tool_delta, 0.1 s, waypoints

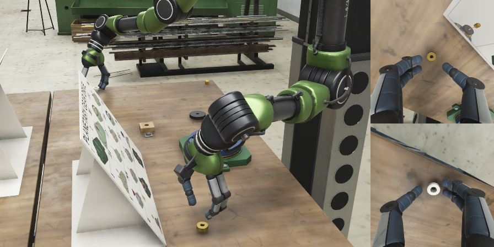R -352 601 1714, 0 100 0, 76 0 65, 39, tips 0 -29 145, 12 28 147, -12 28 147. L 38 557 829, 0 100 0, -72 0 69, 40, tips 0 29 145, 12 -28 147, -12 -28 147. Base. Camera 622, 0 41 91, 100 0 0

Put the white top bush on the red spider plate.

R500500500500500500493t500505500i500495500m500495500 L500500500500500500499t500500500i500500500m500500500 B500500500
